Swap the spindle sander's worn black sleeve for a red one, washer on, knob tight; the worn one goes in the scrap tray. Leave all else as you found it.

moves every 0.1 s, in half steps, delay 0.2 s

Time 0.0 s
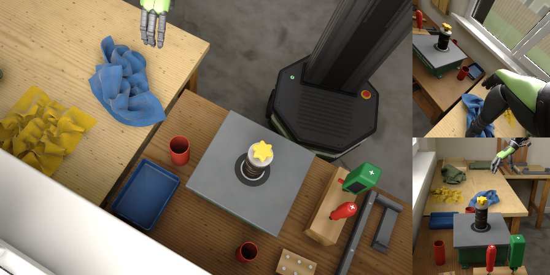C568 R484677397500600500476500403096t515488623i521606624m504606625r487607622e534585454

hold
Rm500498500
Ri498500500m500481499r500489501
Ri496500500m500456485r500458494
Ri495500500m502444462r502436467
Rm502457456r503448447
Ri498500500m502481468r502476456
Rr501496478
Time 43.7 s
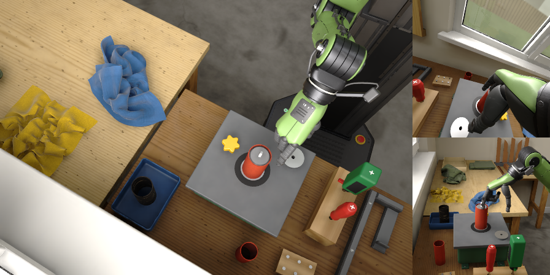C568 R559682320511599490431500428056t515499624i515594625m506544574r490540566e588672404

R527554512509468512500
R523566513507474510500
R519570513504480508500
R511560511
R504542506500496502500
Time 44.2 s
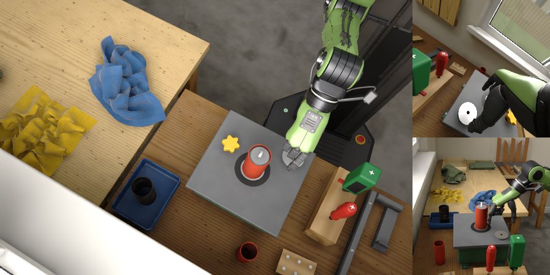C568 R565696324501600500452500412056t515499624i515594625m506544574r490540566e597673410

R500522502
hold
hold
hold
R500514498t500509500i500492500
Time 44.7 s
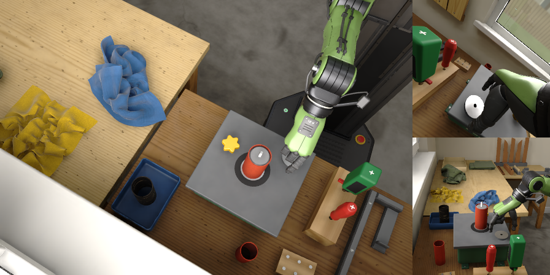C568 R566704325500600500455500410056t515499624i515594625m506544574r490540566e600673414

R498528496t500513500i500488500
R498532498t500512500i500489500
R498524498t500512500i500489500
R500516500t500501500i500498500
R500510500t501505500i501495500m500500499r500500499
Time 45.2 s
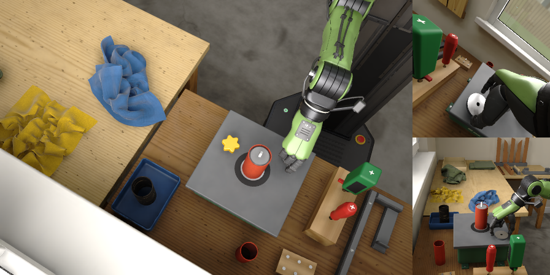C568 R566709325500600500455500411038t515511624i515583625m506544574r490540566e600673414

Rt501510499i501490499m500500497r500500497
Rt501512499i501487499
Rt501513498i501486498m500500497r500500497
Rt501514498m500500497r500500497
R500506500i501486498m500500497
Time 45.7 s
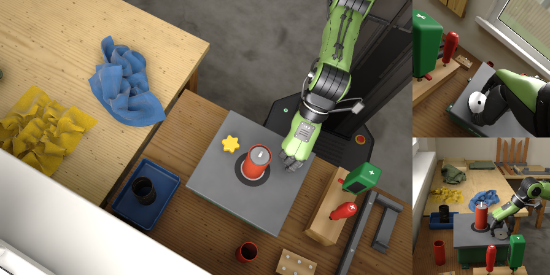C568 R566710324500600499455499411033t515514624i515579625m506544571r490540563e600673415

R500494502i502486498m500500497r500500497
R500476502
R496448498500502500500m500500497r500501497
R492426496500504500500
R480410493500508500500
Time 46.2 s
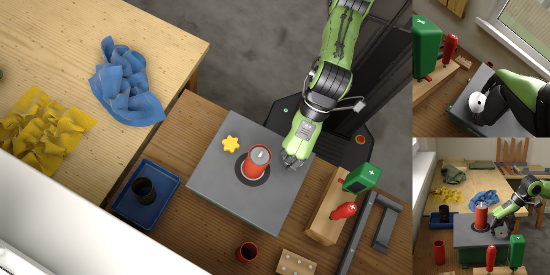C568 R566707325500600500455500411032t515514624i515578625m506544567r490540559e600673415

R467402490500514500500m500500497r500501499
R453404487500520500500
R441414483502526500500
R429428478502530500500m500501499r500501499
R424444476500530500500
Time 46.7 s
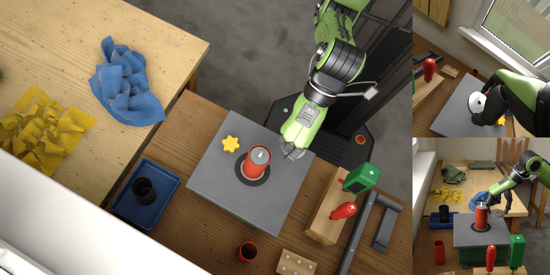C568 R558683322500600499445499417032t515514624i515578625m506544563r490542557e590673405

R431470480500526500500
R445496485500520500500
R465514492
R484522497
R496516502
